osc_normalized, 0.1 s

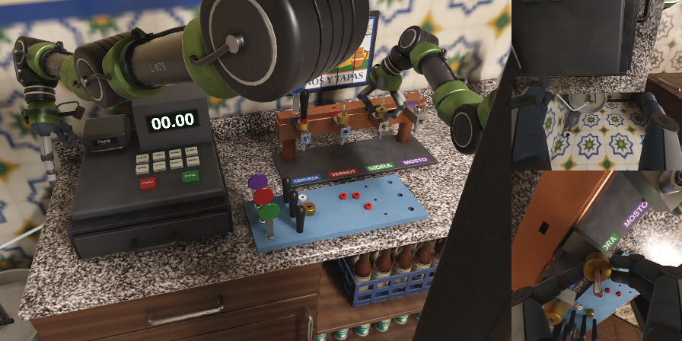R 679 -236 1076, -2 -1 -100, -71 -70 2, 31, tips 0 -24 128, 12 25 130, -12 25 130. L 580 628 1149, 0 0 -100, -99 12 0, 126, tips 0 75 145, 12 -74 147, -12 -74 147. Base. Camera -289 327 1687, 79 -15 -60, -21 -98 -4

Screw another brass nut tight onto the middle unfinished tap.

[0.002, 0.001, 0.000, 0.001, 0.000, -0.009, 0.56, 0.000, 0.000, 0.000, 0.000, 0.013, 0.000, 0.000, 0.000, 0.000, 0.002, -0.002, 0.000, 0.000, 0.000, 0.000, -1.00, 0.000, 0.000, 0.000, 0.000, 0.000, 0.000, 0.000, 0.000, 0.000, 0.000, 0.000, 0.000]
